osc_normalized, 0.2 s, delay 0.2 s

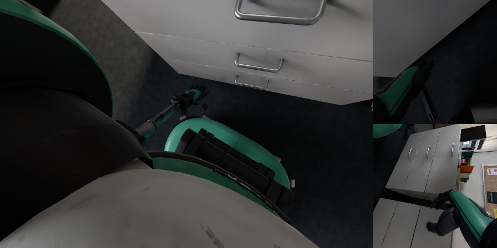R 360 -470 663, 69 -19 -70, 26 97 0, 42, tips 15 18 125, 24 75 125, 6 76 125, -10 40 66, -22 39 60. L 256 265 85, -34 -11 -93, -90 -23 36, 29, tips 56 -104 74, 27 -143 97, 4 -152 105, -17 -145 97, -40 -123 85. Base. Head 34 63. Camera 246 36 950, -13 26 -96, 49 -83 -29

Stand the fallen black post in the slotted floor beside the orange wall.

[0.000, 0.000, 0.000, 0.000, 0.000, 0.000, 0.12, 0.000, 0.000, 0.000, 0.000, 0.000, 0.000, 0.000, 0.000, 0.000, 0.000, 0.000, 0.000, 0.000, 0.000, 0.000, -0.019, 0.118, 0.006, 0.176, 0.071, -0.549, 0.39, 0.000, 0.000, 0.000, 0.000, 0.000, 0.000, 0.000, 0.000, 0.000, 0.000, 0.000, 0.000, 0.000, 0.000, 0.000, 0.000, 0.000, 0.000, 0.000, 0.000]
